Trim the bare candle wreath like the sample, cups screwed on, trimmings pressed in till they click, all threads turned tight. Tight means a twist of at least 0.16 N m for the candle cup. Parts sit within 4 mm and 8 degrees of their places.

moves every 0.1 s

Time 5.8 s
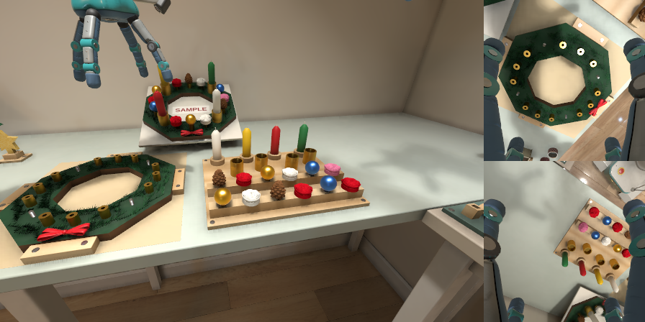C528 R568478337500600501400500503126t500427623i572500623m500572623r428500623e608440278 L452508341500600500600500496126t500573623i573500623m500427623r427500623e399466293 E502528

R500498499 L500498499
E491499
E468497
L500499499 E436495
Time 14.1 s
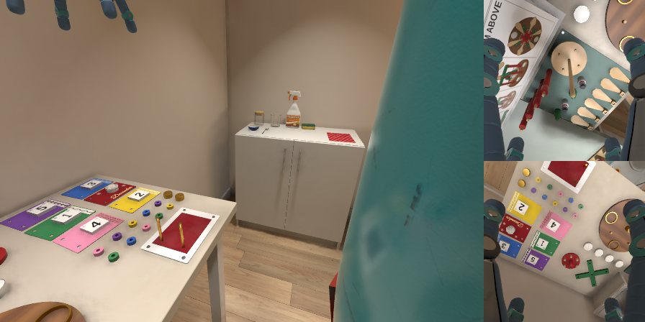C523 R440481342500600500448500415126t500427623i572500623m500572623r428500623e511447347 L379511244500600500553500585126t500573623i573500623m500427623r427500623e395468173 E443523

B504432523
B502435498
B504436510
B504436526
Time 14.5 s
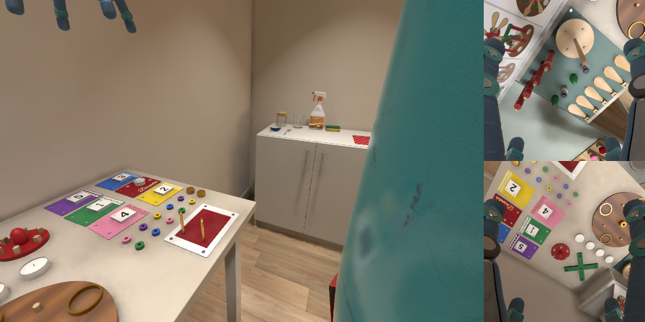C523 R440476337500600500448500414126t500427623i572500623m500572623r428500623e510442342 L379506239500600500553500585126t500573623i573500623m500427623r427500623e395463168 E443523

B504436544
R498498493 L498499493 B502439542
B502442536
B503443541
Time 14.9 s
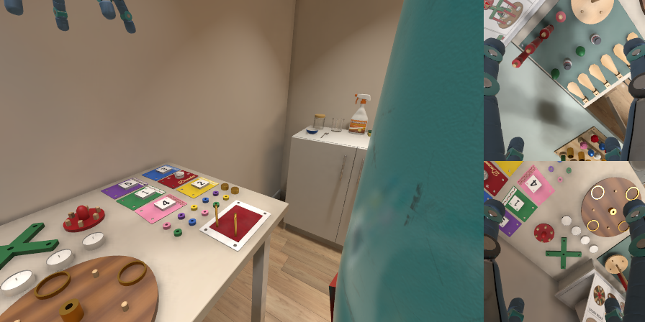C523 R438475340500600501447500415126t500427623i572500623m500572623r428500623e508442346 L376505242500600500554500584126t500573623i573500623m500427623r427500623e391463172 E443523

R500499501 B503445552
B502446569
R498498496 B500448576
L500499498 B498452571
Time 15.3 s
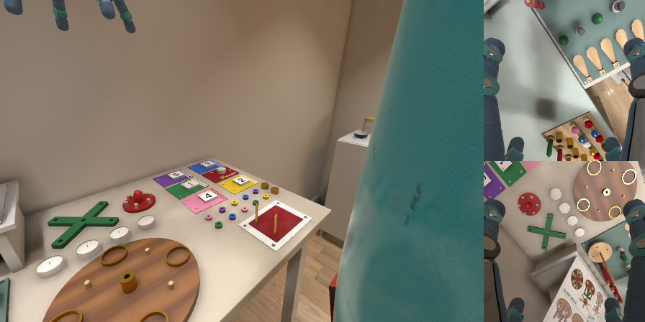C523 R438480338500600501449500414126t500427623i572500623m500572623r428500623e508446345 L377509240500600500552500585126t500573623i573500623m500427623r427500623e394467170 E443523

R501499501 B497456568
B496458575
B494461582
B493465572
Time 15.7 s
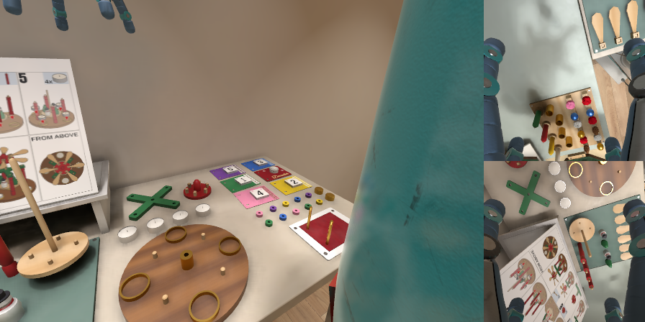C523 R433484336500600500451500413126t500427623i572500623m500572623r428500623e503450344 L375513235500600500550500587126t500573623i573500623m500427623r427500623e394471166 E443523

B494470556
B495474555
B496476563
B497478565
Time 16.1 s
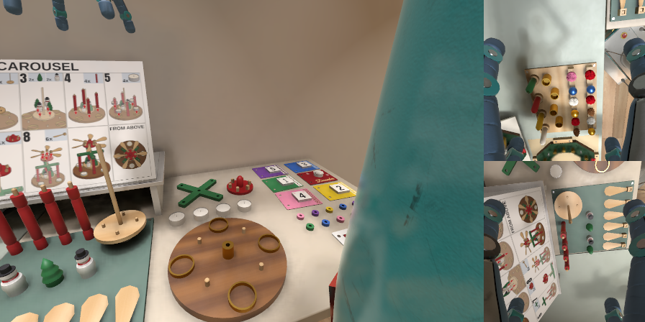C523 R441481340500600500446500416126t500427623i572500623m500572623r428500623e508447344 L378510243500600500555500584126t500573623i573500623m500427623r427500623e393469169 E443523

R499498497 B498480559
B498483554
B498485549
B499487543
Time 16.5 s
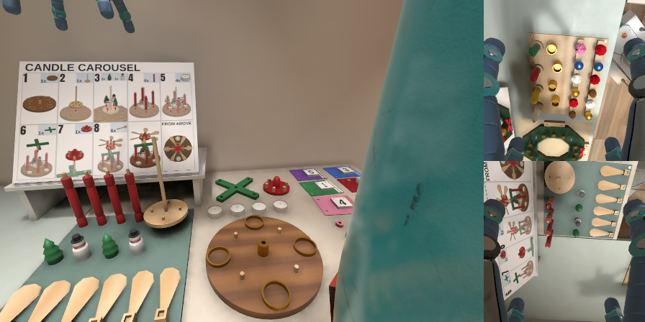C523 R439479341500600500447500415126t500427623i572500623m500572623r428500623e508445346 L377509243500600500554500584126t500573623i573500623m500427623r427500623e392467173 E443523

L499499499 B500489535
B500490529
B500491523
R503498499 L502498499 B501493513
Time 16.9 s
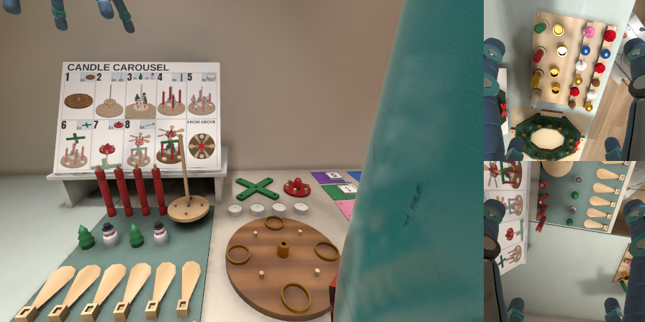C523 R441480339500600500447500415126t500427623i572500623m500572623r428500623e511446344 L378510242500600500554500584126t500573623i573500623m500427623r427500623e394468171 E443523

hold
hold
hold
hold
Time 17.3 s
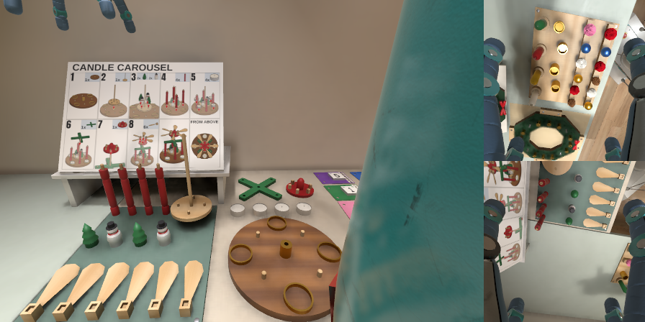C523 R442480340500600500447500415126t500427623i572500623m500572623r428500623e512446345 L379510243500600500554500584126t500573623i573500623m500427623r427500623e394468172 E443523

hold
hold
B500500500 E501500
E510501
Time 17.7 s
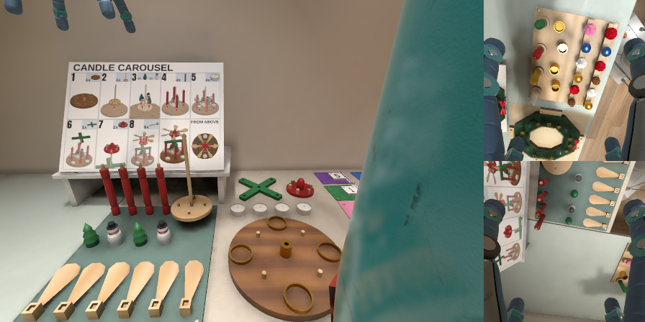C523 R441481340500600500447500415126t500427623i572500623m500572623r428500623e512446345 L379510243500600500554500584126t500573623i573500623m500427623r427500623e394468172 E443523

E530502
E556504
R501499501 L500499501 E584506
R501499500 E610508
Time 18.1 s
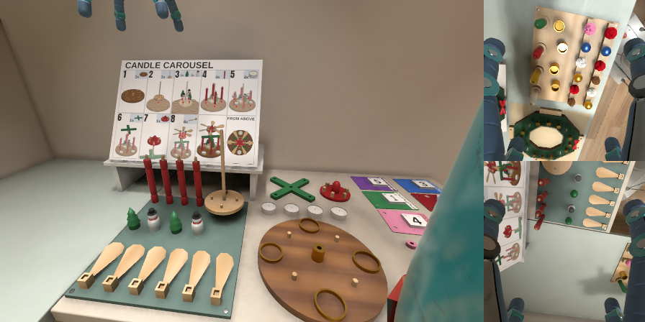C524 R457478353500600501435500424126t500427623i572500623m500572623r428500623e527445347 L380508267500600500566500575126t500573623i573500623m500427623r427500623e384466195 E454524

E633509
E651510
E663511
E669512
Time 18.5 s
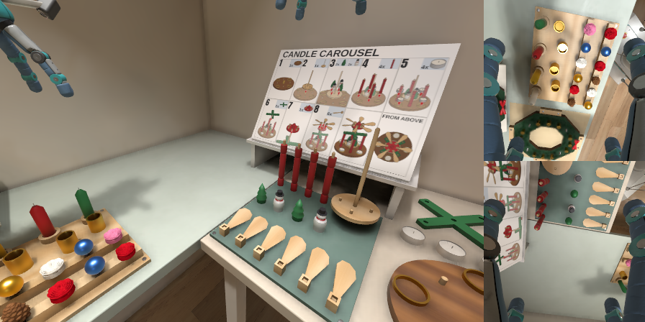C526 R535483347500600501404500473126t500427623i572500623m500572623r428500623e590449304 L423512318500600500597500526126t500573623i573500623m500427623r427500623e387470256 E490526

E668512
E662512
E650511
E632510
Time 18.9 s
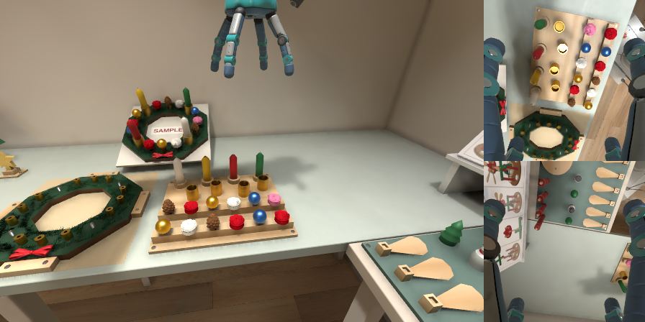C528 R606476297500600500410500544126t500427623i572500623m500572623r428500623e619442228 L503506349500600500590500456126t500573623i573500623m500427623r427500623e435464327 E531529

E609508
E582506
E552503
hold
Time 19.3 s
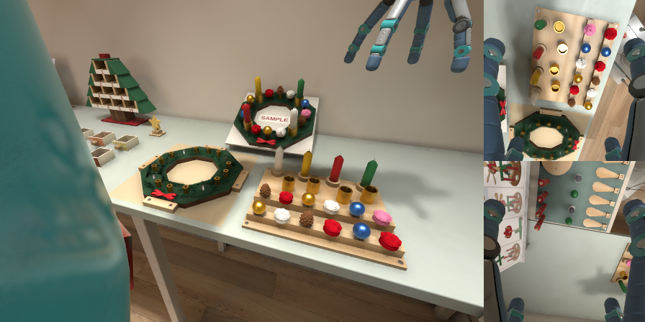C531 R629477241501600500440500580126t500427623i572500623m500572623r428500623e608443174 L561506335500600500559500419126t500573623i573500623m500427623r427500623e490464346 E554531

R499498500 L498499500
hold
hold
hold
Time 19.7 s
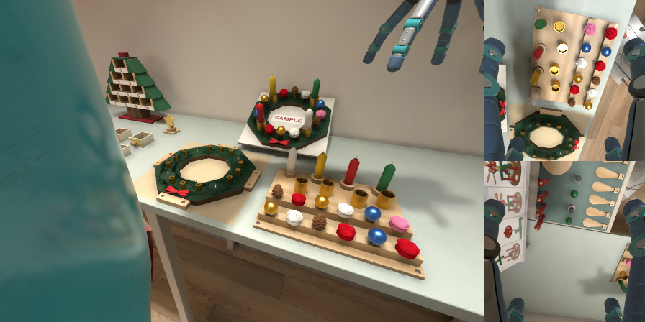C531 R629476233501600500445500584126t500427623i572500623m500572623r428500623e605443167 L567506331500600500554500416126t500573623i573500623m500427623r427500623e497464347 E557531

hold
Lt500499500i499500500m500501500r501500500
L498500500t500491500i491500500m500509500r509500500
L497501501t500488500i488500500m500512500r512500500
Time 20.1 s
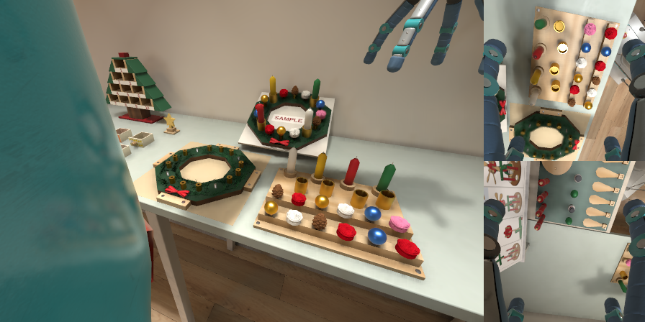C531 R630476233501600500445500584126t500427623i572500623m500572623r428500623e605443167 L567507331500600500554500416126t500570623i570500624m500430624r430500624e497464347 E557531

L494504501500497500500t500489500i489500500m500511500r511500500
L492506502500494500500t500492500i489500500m500511500r511500500
L490509503500490500500t500494500i489500500m500511500r511500500
L489511504500487500500t500495500i489500500m500511500r511500500
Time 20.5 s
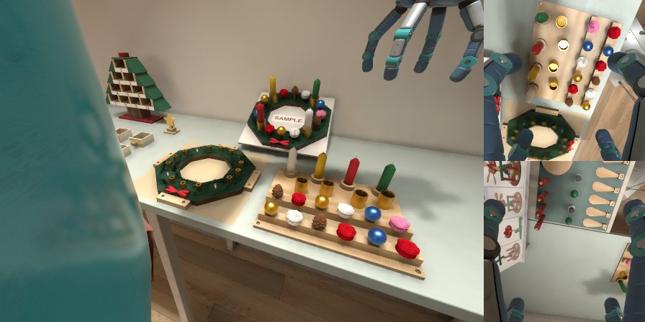C531 R629476233501600500445500584126t500427623i572500623m500572623r428500623e605443168 L564510332500600500561500421098t500557624i555500624m500445624r445500624e494466349 E557531

L487512505500486500500t500495500i489500500m500511500r511500500
L486513505500486500500t500494500i489500500m500511500r511500500
L486513505500486500500t500492500i489500500m500511500r511500500
L487513505500487500500t500491500i488500500m500512500r512500500
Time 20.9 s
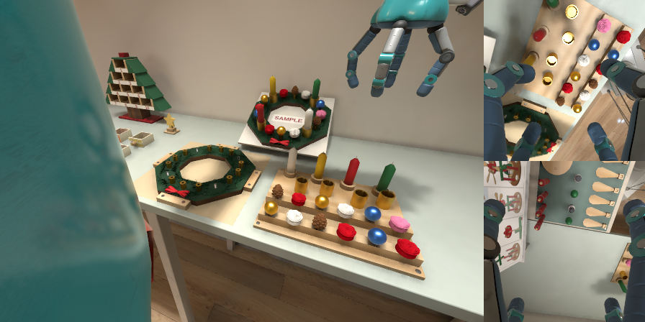C531 R629476233501600500445500584126t500427623i572500623m500572623r428500623e605443168 L559516335500600500577500436078t500549624i542500624m500458624r458500624e488469351 E557531

L487513505500487500500t500491500i488500500m500512500r512500500
L487513504500486500500t500491500i487500500m500513500r513500500
L487513505500486500500t500488499i494500499m500506499r506500499
L487514505500486500500t500487499i494500499m500506499r506500499
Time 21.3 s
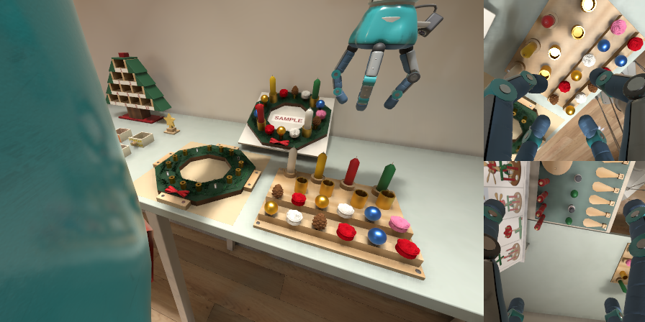C531 R629476233501600500445500584126t500427623i572500623m500572623r428500623e605443168 L554522337500600500588500453052t500537623i529500623m500471624r471500623e483471354 E557531

L487514505500486500500t500488500
L487514504501487500500t500493498i486500496m500514496r514500496
L487514504501487500500t500498500i498500500m500502500r502500500
L488514504500486500500t500493498i492500497m500508497r508500497
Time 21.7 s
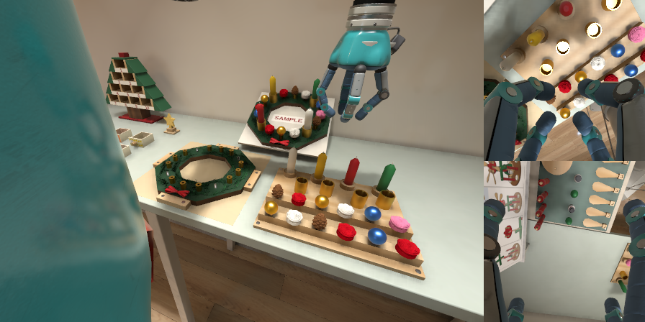C531 R629476233501600500445500584126t500427623i572500623m500572623r428500623e605443167 L548529339500600500596500472032t500526622i520500621m500480621r480500621e477474355 E557531

L489515504500486500500t500483493i481500490m500519490r519500490
L489515504500486500500t500499500i499500500m500501500r501500500
L489515504500486500500t500506503i510500504m500490504r490500504
L489515504500487500500
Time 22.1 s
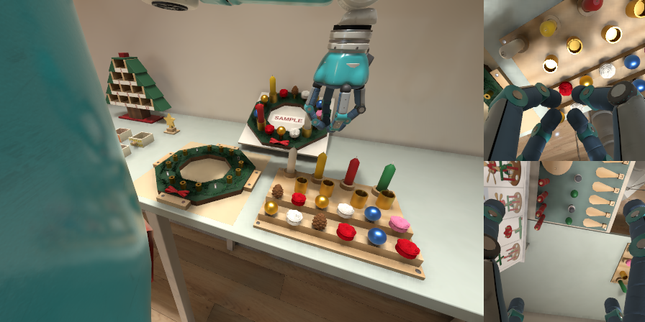C531 R629476233501600500445500584126t500427623i572500623m500572623r428500623e605443167 L544537342500600500600500494023t500521621i516500620m500484620r484500620e473477356 E557531

L490515503500487500500
L491516503500486500500
L491517503500486500500
L492517503500486500500
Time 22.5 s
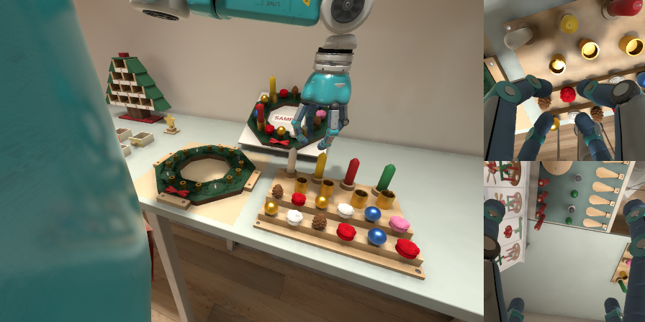C531 R630476233501600500445500584126t500427623i572500623m500572623r428500623e605443168 L540544343500600500599500515035t500524623i524500623m500476623r476500623e469480357 E557531

L494514502500486500500
L495512501500487500500
L496509500501489500500
L497507500501492500500
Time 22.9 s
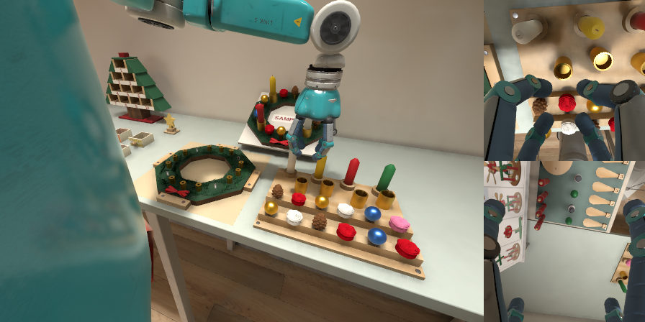C531 R629476233501600500445500584126t500427623i572500623m500572623r428500623e605443168 L538550344500600500594500534035t500524623i524500623m500476623r476500623e468483357 E557531

L499503500500495500500
hold
hold
hold
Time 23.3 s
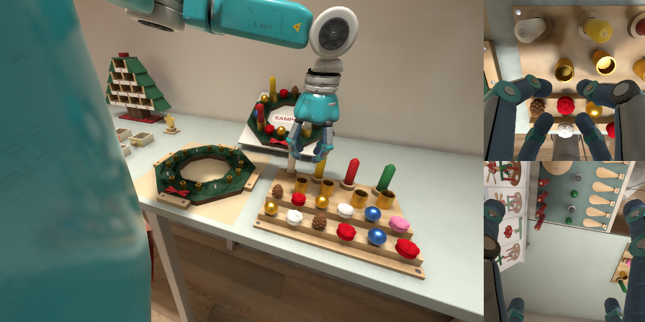C531 R630476233501600500445500584126t500427623i572500623m500572623r428500623e605443168 L538552344499600500592501538035t500524623i524500623m500476623r476500623e468484357 E557531

hold
L499498499
L499497499
hold
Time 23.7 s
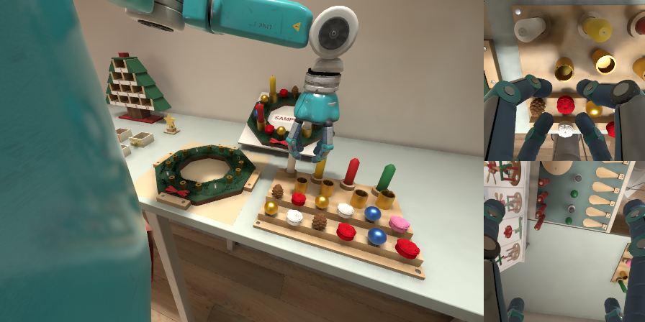C531 R630476233501600500445500584126t500427623i572500623m500572623r428500623e605443168 L538551344500600500593500538035t500524623i524500623m500476623r476500623e468484357 E557531

hold
L499498499
hold
L499499500
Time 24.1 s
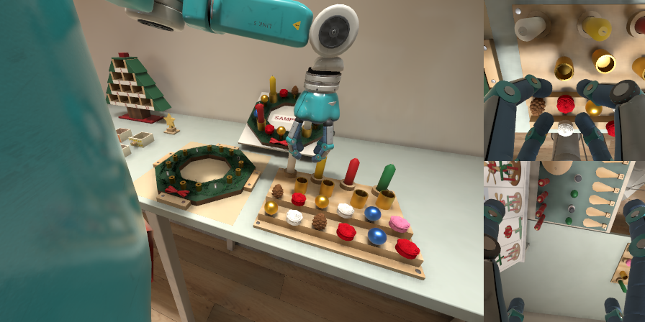C531 R629476233501600500445500584126t500427623i572500623m500572623r428500623e605443168 L538551344500600500593500538035t500524623i524500623m500476623r476500623e468484357 E557531

L499506500
L499513500
L499518500
L499520500
